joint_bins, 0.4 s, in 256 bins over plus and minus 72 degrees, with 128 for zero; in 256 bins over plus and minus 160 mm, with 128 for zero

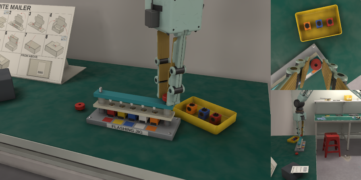R joints 35 49 90 0 41 -171, 737 -495 112, 0 0 -100, -70 -71 0, 36. Torso joints 157. Camera 109 -652 416, 84 33 -42, 36 -93 -1

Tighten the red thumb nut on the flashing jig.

128 128 128 128 128 131 36 128
